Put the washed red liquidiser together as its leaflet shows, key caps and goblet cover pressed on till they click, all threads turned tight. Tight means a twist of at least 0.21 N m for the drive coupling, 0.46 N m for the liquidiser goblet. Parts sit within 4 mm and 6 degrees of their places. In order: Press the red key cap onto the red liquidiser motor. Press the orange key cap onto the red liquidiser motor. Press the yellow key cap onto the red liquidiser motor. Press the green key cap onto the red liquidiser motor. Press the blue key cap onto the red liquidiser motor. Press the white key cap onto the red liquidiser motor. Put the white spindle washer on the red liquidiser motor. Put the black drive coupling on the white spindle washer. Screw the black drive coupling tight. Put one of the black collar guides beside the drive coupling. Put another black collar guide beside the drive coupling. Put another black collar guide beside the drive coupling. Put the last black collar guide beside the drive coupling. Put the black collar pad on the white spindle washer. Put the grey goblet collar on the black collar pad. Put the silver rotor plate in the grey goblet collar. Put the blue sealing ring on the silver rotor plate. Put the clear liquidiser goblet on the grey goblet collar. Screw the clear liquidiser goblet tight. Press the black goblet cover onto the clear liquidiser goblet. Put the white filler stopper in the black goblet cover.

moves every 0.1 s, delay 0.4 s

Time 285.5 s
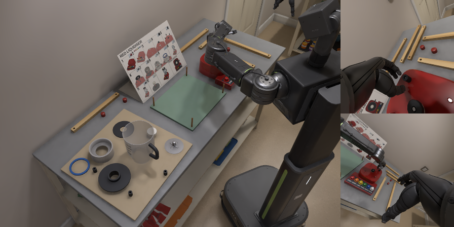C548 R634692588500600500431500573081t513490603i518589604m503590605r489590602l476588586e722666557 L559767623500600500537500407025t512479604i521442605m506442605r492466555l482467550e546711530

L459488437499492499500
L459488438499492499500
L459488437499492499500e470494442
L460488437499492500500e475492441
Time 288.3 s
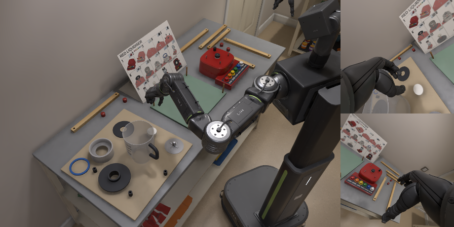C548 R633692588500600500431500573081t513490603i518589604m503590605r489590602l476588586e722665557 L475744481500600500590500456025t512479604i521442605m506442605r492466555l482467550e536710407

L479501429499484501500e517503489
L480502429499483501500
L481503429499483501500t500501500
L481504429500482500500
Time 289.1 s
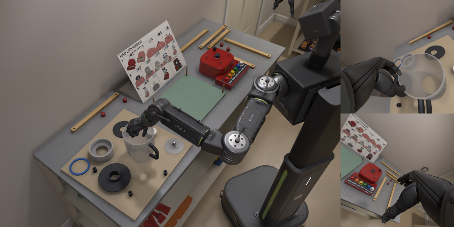C548 R633692587500600500431500573081t513490603i518589604m503590605r489590602l476588586e722666557 L459745436500600500599500489025t512480604i520442605m506442605r492466555l482467550e548711398

L487537447499487501500
L490544460499490501500
L494547475499493501500
L497547487
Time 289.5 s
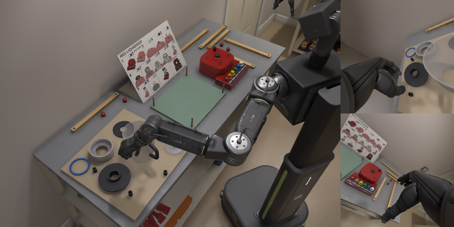C548 R633692587500600500431500573081t513490603i518589604m503590605r489590602l476588586e722666557 L454749416501600500600499506026t512480604i520442605m506442605r492466555l482467550e549712398

L500539495
L501529498
L501517499
hold
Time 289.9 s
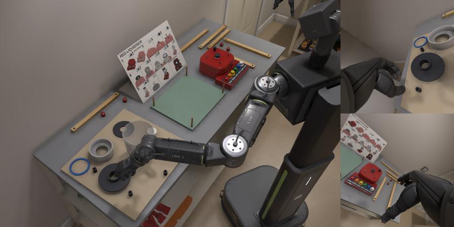C548 R633692587500600500431500573081t513490603i518589604m503590605r489590602l476588586e722665557 L450763403500600500598500517026t512480604i520442605m506442605r492466555l482467550e548716399

hold
hold
hold
L501506500t501503500i499497500m500496500
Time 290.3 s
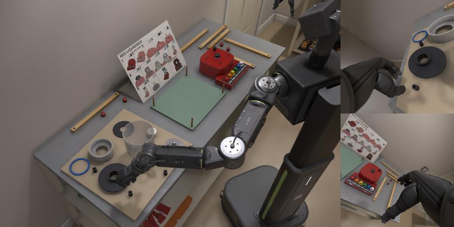C548 R633692587500600500431500573081t513490603i518589604m503590605r489590602l476588586e722666557 L450773402500600499598500518026t512480604i520442605m506442605r492466555l482467550e547720400

L501514500
L501525500
L501532500
L501533500
L501529500
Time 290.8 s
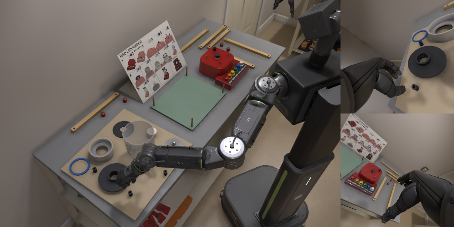C548 R633692587500600500431500573081t513490603i518589604m503590605r489590602l476588586e722665557 L450774402500600499598500518029t512481604i520440605m506440605r492466555l482467550e547721400

L501519500
hold
hold
L502500500
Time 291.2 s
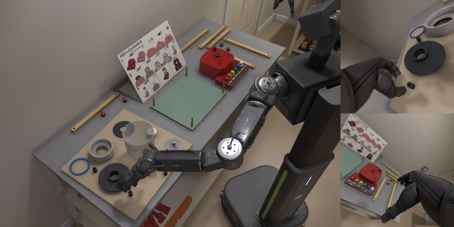C548 R633692587500600500431500573081t513490603i518589604m503590605r489590602l476588586e722665557 L450783402500600499598500518032t513483604i520439605m506438605r492466555l482467550e546724401

hold
hold
L501504500
L500509500
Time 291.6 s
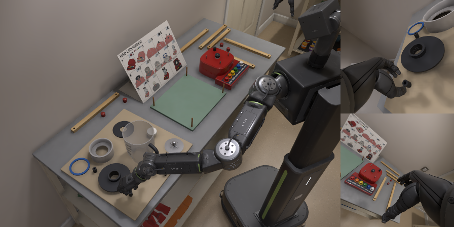C548 R633692587500600500431500573081t513490603i518589604m503590605r489590602l476588586e722666557 L450788402500600499598500518032t513483604i520439605m506438605r492466555l482467550e545726402

L500513500
L500515500
L501515500
L502513500
L501508500
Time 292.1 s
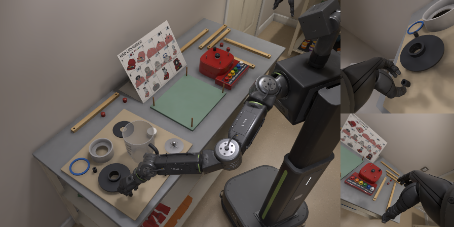C548 R633692587500600500431500573081t513490603i518589604m503590605r489590602l476588586e722665557 L449790403500600499598500518032t513483604i520439605m506438605r492466555l482467550e545727403

hold
hold
hold
Lt500498500i500502500m500502500
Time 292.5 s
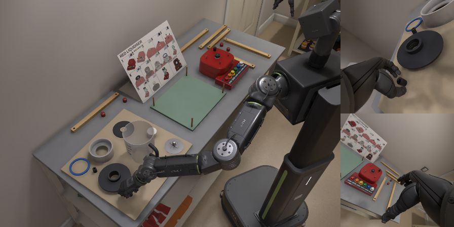C548 R633692587500600500431500573081t513490603i518589604m503590605r489590602l476588586e722665557 L449795403500600499598500518032t513483604i520439605m506438605r492466555l482467550e544729404

Lt500492500i500507500m500508500
Lt500489500i500511500m500511500
Lt500498500i500502500m500501500
Lt500495499i500502499m500502499r500500499l500500499
Lt500499500i500503500m500504500r500500501l500500501
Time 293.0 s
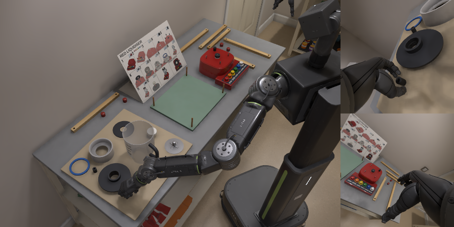C548 R633692587500600500431500573081t513490603i518589604m503590605r489590602l476588586e722665557 L449795402500600499598500518027t513481604i520441605m506441605r492466555l482467550e544729404

Li500503501m500504501l500500501
Lt500498501i500503501m500504501r500500501l500500501
Lt500499500i500499500m499500500
Lt500494498i500501498m499502498r500500498l500500498
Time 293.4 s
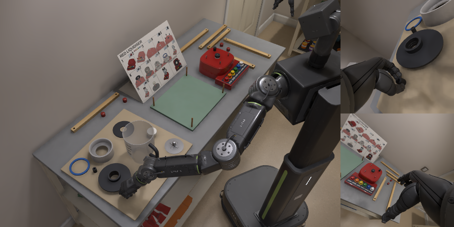C548 R633692587500600500431500573081t513490603i518589604m503590605r489590602l476588586e722665557 L449795403500600499598500518016t513475604i520446605m506445604r492466555l482467549e544729404

Lt501489496i499504498m499504497
Lr500500497l501500498
L502498500i499505499m500505498l501500498
L502490500r500500498e502501498
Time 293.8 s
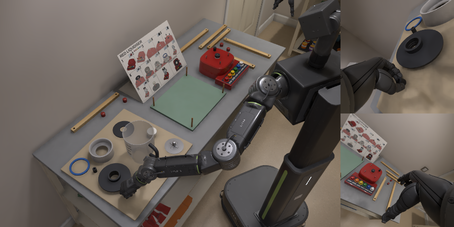C548 R633692587500600500431500573081t513490603i518589604m503590605r489590602l476588586e722665557 L449795403500600499598500518014t513474605i520448605m505448606r492466556l482467550e544729404

L502480500t500492498r500500498l500500498e504495495
L501466500t500495499i500503499m500504499r500500498l500500498
L501455499r500500498
L501442500r500500498l500500498
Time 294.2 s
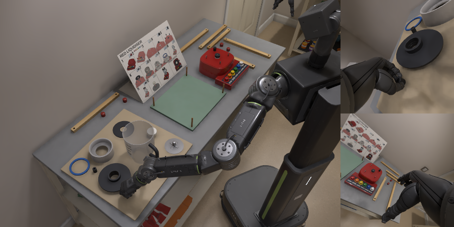C548 R633692587500600500431500573081t513490603i518589604m503590605r489590602l476588586e722665557 L449795403500600499598500518011t513472604i519448605m505448605r492466553l483467547e544729404

L502434502t500492498r500500498
L503430509500502500500t500491497m500504498r500499498l500499498
L506432517500504500500t500490497i499504499m500505498
L510437530500508500500e505481494
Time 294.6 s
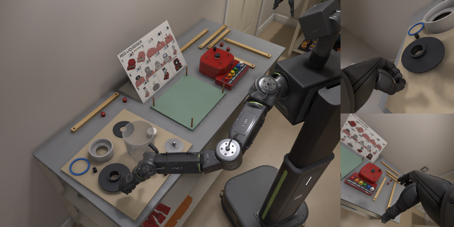C548 R633692587500600500431500573081t513490603i518589604m503590605r489590602l476588586e722666557 L449785402500600499598500518012t513473604i520449605m505449605r492466551l482467546e546726402

L514444541501511500500m500506498r499499499l500499499e505485495
L517451551501513500500
L518458558501515499500
L520465563500516499500
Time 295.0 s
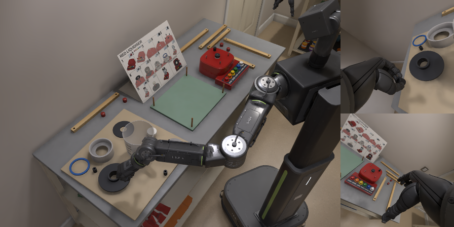C548 R633692587500600500431500573081t513490603i518589604m503590605r489590602l476588586e722666557 L450763406500600499599501516011t513472604i520449605m505448605r492466548l482466544e548717399

L521471566500517499500
L522476568500518500500
L523479569501518500500
L523482570501517500500e488485508
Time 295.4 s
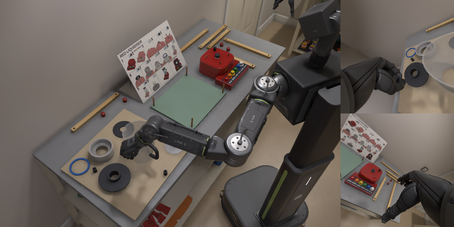C548 R633692587500600500431500573081t513490603i518589604m503590605r489590602l476588586e722666557 L455748421500600499600500502011t513472604i519449605m505448605r491465548l482465543e550713397

L524485570501517499500
L525489571501516499500
L526492571501516499500e480485514
L526496571501516499500e478487516
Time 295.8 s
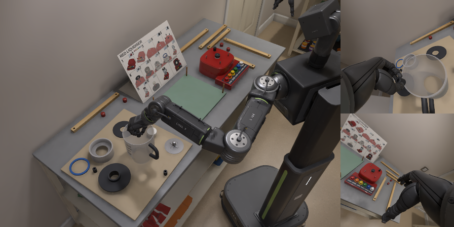C548 R633692587500600500431500573081t513490603i518589604m503590605r489590602l476588586e722666557 L463739446499600499598501481011t513472604i519449605m505448605r491465548l482465543e547708399

L527499571501515499500
L527503570501515500500
L528505569501514500500
L529507569501514500500
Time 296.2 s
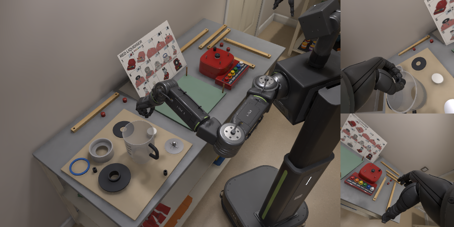C548 R633692588500600500431500573081t513490603i518589604m503590605r489590602l476588586e722665557 L470736468500600499593500464011t513472604i519449605m505448605r491465548l482465543e541703403

L530507568500514500500
L531508567500514500500
L532509567501514500500
L533510566501513499500
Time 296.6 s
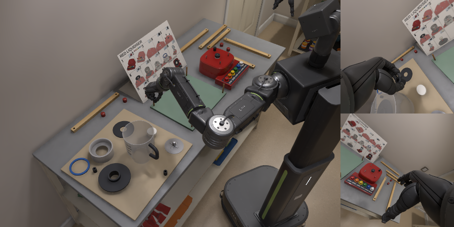C548 R633692588500600500431500573081t513490603i518589604m503590605r489590602l476588586e722665557 L478737488500600499587500451011t513472604i519449605m505448605r491465548l482465543e534702409

L534511565501513499500m500507497r500499499
L535511565501513500500
L536512564501513500500
L537512564501513500500
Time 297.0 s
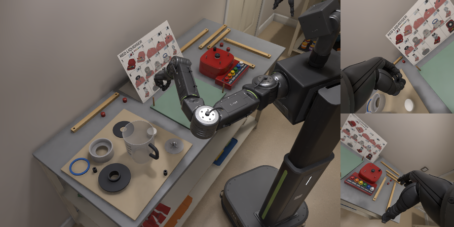C548 R633692588500600500431500573081t513490603i518589604m503590605r489590602l476588586e722665557 L487740510500600499579500438011t513472604i519449605m505448605r491465548l482465543e524703420

L538513563500513500500
L538513562500513500500
L539513562501513500500e489510561
L539513562501513500500
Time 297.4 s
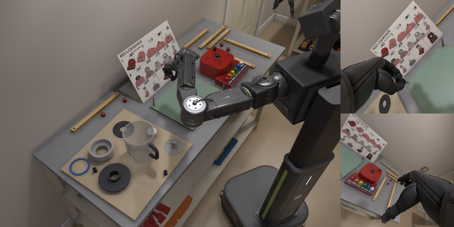C548 R633692588500600500431500573081t513490603i518589604m503590605r489590602l476588586e722665557 L498744531500600499569500428011t513472604i519449605m505449605r491464547l482465543e515706436

L539513561501513500500
L539513561501513501500
L539514561501513500500
L540514561501513500500
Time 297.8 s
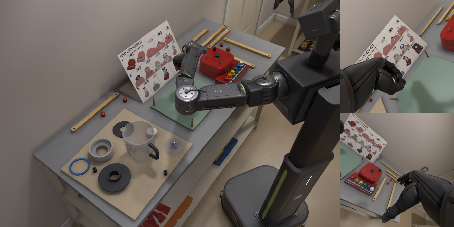C548 R633692588500600500431500573081t513490603i518589604m503590605r489590602l476588586e722666557 L512749554500600499557499418011t513472604i519449605m505449605r491464547l482465543e510711460

L540514561501513500500
L540514561501513500500
L540514560501514500500
L539514559501514501500e528506559
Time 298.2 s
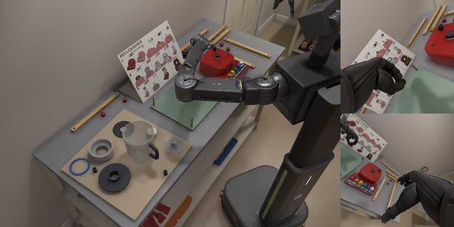C548 R633692588500600500431500573081t513490603i518589604m503590605r489590602l476588586e722666557 L524754573500600499544499410011t513472604i519449605m505449605r491464547l482465543e511714480

L538514558501513501500e532508556
L533513551501511501500e532510548
L527512541501509500500e529512538
L517512526e520509524
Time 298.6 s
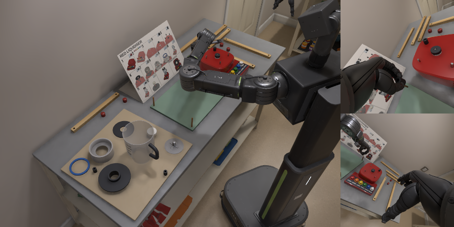C548 R633692588500600500431500573081t513490603i518589604m503590605r489590602l476588586e722666557 L537759593500600499530498405011t513472604i519449605m505449605r491464547l482465543e518717500

L508513513
Li500503499
L500505499t500492498i500502500
L500501499501500500500t500494498i500501500m500506497
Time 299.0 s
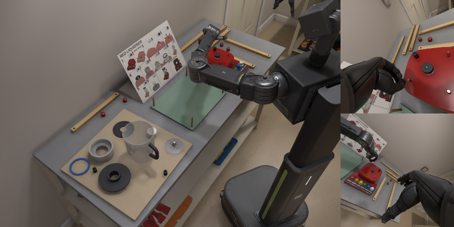C548 R633692588500600500431500573081t513490603i518589604m503590605r489590602l476588586e722665557 L547763607500600498520498402011t513472604i519449605m505449605r491464547l482465543e526719511

hold
L500500499t500493498
Lm499505498
hold
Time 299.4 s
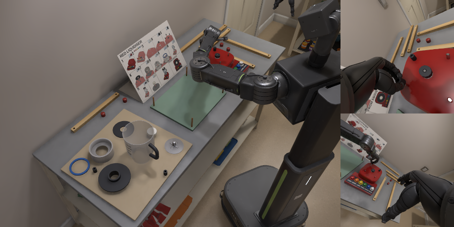C548 R633692588500600500431500573081t513490603i518589604m503590605r489590602l476588586e722666557 L548766609500600499519499402011t513473604i520449605m506449605r491464547l482465543e529721514

hold
L499499497
hold
hold
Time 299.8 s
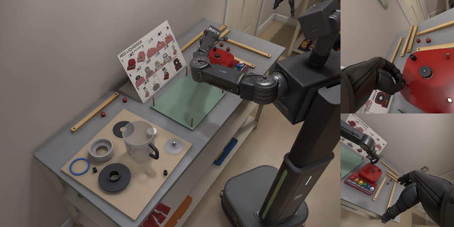C548 R633692588500600500431500573081t513490603i518589604m503590605r489590602l476588586e722666557 L548766609500600499519499402011t512473604i520449605m505449605r491464547l482465543e529721514

hold
hold
L500504499
L500508499
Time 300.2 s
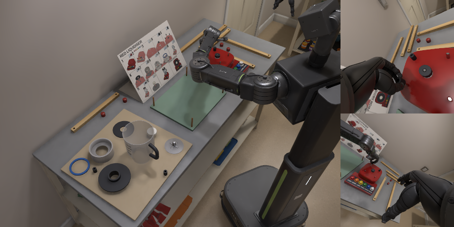C548 R633692588500600500431500573081t513490603i518589604m503590605r489590602l476588586e722666557 L548766609500600500519500402011t513473604i520449605m505449605r491464547l482465543e528721514

L500511498
L500511498
L500511498
L500511499
L500511499
L500511499
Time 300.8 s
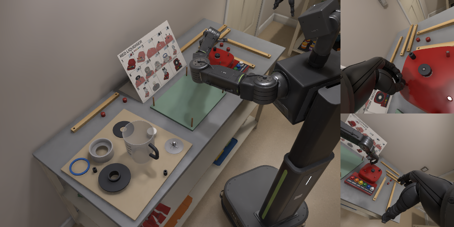C548 R633692588500600500431500573081t513490603i518589604m503590605r489590602l476588586e722666557 L548768609500600499519499402011t513473604i520449605m505449605r491464547l482465543e529722514

hold
hold
hold
hold
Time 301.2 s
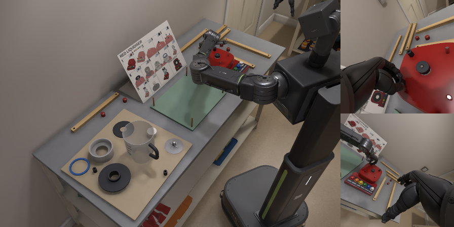C548 R633692588500600500431500573081t513490603i518589604m503590605r489590602l476588586e722666557 L548772609500600499518499402011t513473604i520449605m505449605r491464547l482465543e529724514

hold
hold
L501501499
hold
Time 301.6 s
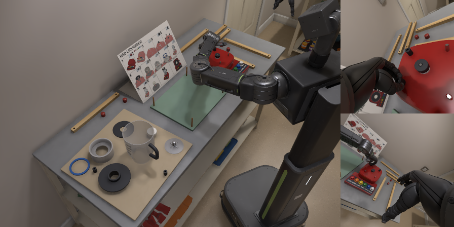C548 R633692588500600500431500573081t513490603i518589604m503590605r489590602l476588586e722666557 L547773609500600500519500402011t512473604i520449605m505449605r491464547l482465543e529725513

hold
Lt501492498i500502500
Lt501490497i499503499m500506497
L500500499t501489497
hold
Lt500495499i500501500m500503499
Lt500501500i501500500m500500501
Lt500501500i500499500m500499500
Lt500502500i500498500m500498500
Lt500502500i500497500m500498500
Lt500503500i500497500m500497500
Lt500504500i500494500m500495500r500501503l500500502
Ll500501502
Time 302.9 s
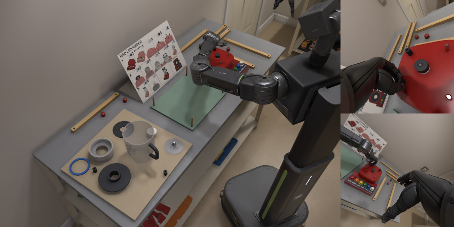C548 R633692588500600500431500573081t513490603i518589604m503590605r489590602l476588586e722666557 L548774609500600499519499402013t513474604i520449605m505448605r491464547l482465543e529725514

Lr500501506l501502505
Lt500502500r500501504l500501503
L500495499r500500503
L500487499r500500502l500500501
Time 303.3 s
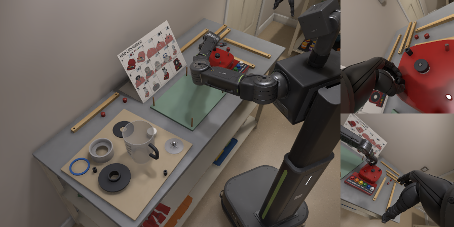C548 R633692588500600500431500573081t513490603i518589604m503590605r489590602l476588586e722666557 L548774609500600499519499402022t513478604i520444605m505444605r492465548l482465544e529725514

L498481497l500500501
L494481494500498500500r500500502
L483483485501495500500l500500501
L471486475501491500500l501500501
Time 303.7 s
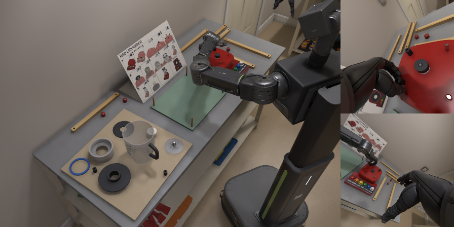C548 R633692588500600500431500573081t513490603i518589604m503590605r489590602l476588586e722666557 L548773609500600499519499402025t513480604i520441605m505442605r492466553l482467547e529725514

L458487464501487500500r500501501l501500501e475492466
L449488457501485501500e473491459
L444488453501483501500l500500501e474491455
L443489451501482501500e477493454
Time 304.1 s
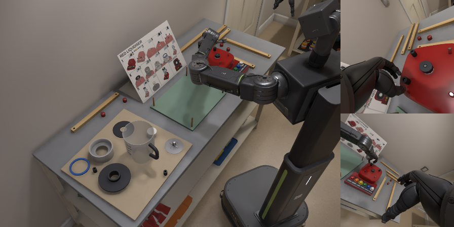C548 R633692588500600500431500573081t513490603i518589604m503590605r489590602l476588586e722666557 L545768607500600500521500402026t513480604i520441605m505442605r492466555l482467548e527723512

L443489450501482501500e480493453
L444489448501482501500e482491451
L446488447501482501500
L448488445501481501500
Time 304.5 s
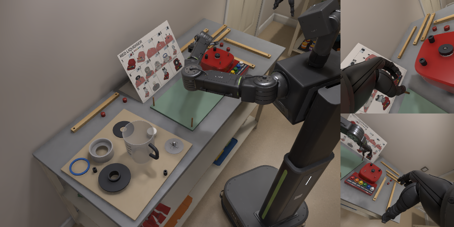C548 R633692588500600500431500573081t513490603i518589604m503590605r489590602l476588586e722666557 L529764594499600502537502407026t513480604i520441605m505442605r492466556l482467549e519721500

L450487443501481501500
L453487441501481501500
L456486439501482501500
L458486437501482501500
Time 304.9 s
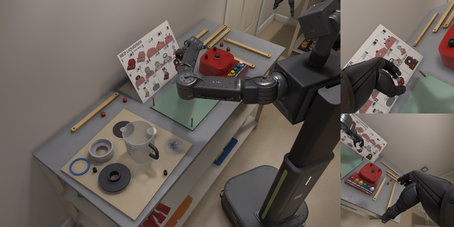C548 R633692588500600500431500573081t513490603i518589604m503590605r489590602l476588586e722666557 L508760576497600503557504418026t513480604i520441605m505442605r492467556l482467550e511717479

L461486435501482501500
L464486434500481502500
L468487433500480502500
L472487431500480502500
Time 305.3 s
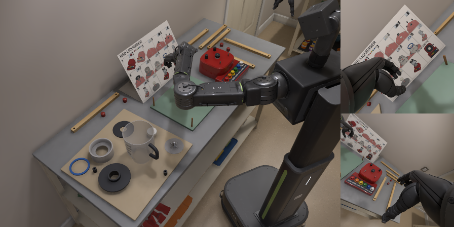C548 R633692588500600500431500573081t513490603i518589604m503590605r489590602l476588586e722666557 L493756557496600504573506432026t513480604i520441605m505442605r492467556l482467550e510714462

L475488429501480502500
L478488428500480502500
L482489427500479502500
L485489426500478502500e523487454
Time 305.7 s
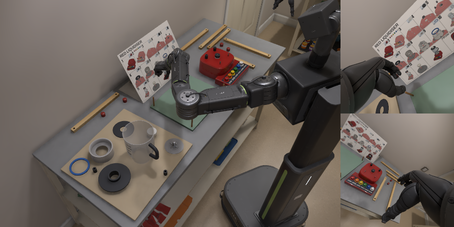C548 R633692588500600500431500573081t513490603i518589604m503590605r489590602l476588586e722666557 L482752536493600504585508449026t513480604i520441605m505442605r492467556l482467550e512709446

L490491425500478502500
L494492425500477502500
L499494424500477501500e533476459
L503495424500477501500e536462465
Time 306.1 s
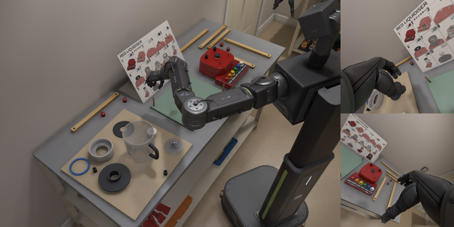C548 R633692587500600500431500573081t513490603i518589604m503590605r489590602l476588586e722666557 L474748513490599503595511470026t513480604i520441605m505442605r492467556l482467550e518704429

L507496424499477501500e538456470
L511496425499477502500e541454474
L515496426499476502500e542462476
L519498427499476502500
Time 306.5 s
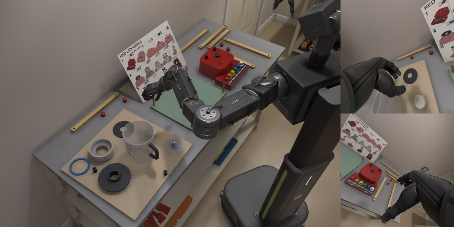C548 R633692587500600500431500573081t513490603i518589604m503590605r489590602l476588586e722666557 L472746488487599501599513494026t513480604i520441605m505442605r492467556l482467550e528697415

L521500427499476501500
L523504427499476501500
L523511429499477501500
L523519433499478501500
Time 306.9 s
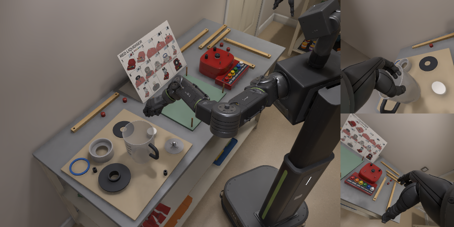C548 R633692588500600500431500573081t513490603i518589604m503590605r489590602l476588586e722666557 L476745464485599497597515520026t513480604i520441605m505442605r492467556l482467550e542684407

L520530441499481501500e521496492
L517540452499484500500e507498498
L512551466499489500500e492507501
L507561480499493500500
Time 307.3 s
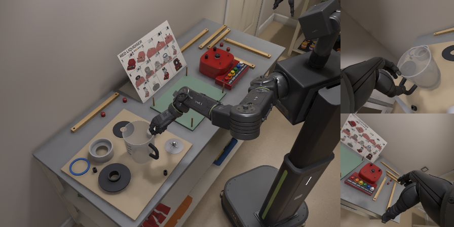C548 R633692587500600500431500573081t513490603i518589604m503590605r489590602l476588586e722666557 L483748441485599493588517544026t513480604i520441605m505442605r492467556l482467550e555680400

L504567490
L502569496
L502561499
L501548500
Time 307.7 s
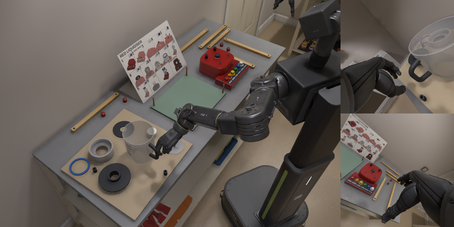C548 R633692587500600500431500573081t513490603i518589604m503590605r489590602l476588586e722666557 L487763428485598490581518556026t513480604i520441605m505442605r492467556l482467550e555682399

L501532500
hold
L502506500
hold
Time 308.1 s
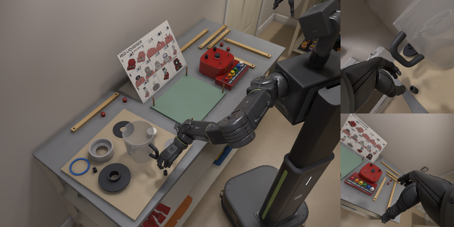C548 R633692587500600500431500573081t513490603i518589604m503590605r489590602l476588586e722666557 L487782427486598489580518557026t513480604i520441605m505442605r492467556l482467550e547690401

hold
hold
hold
hold
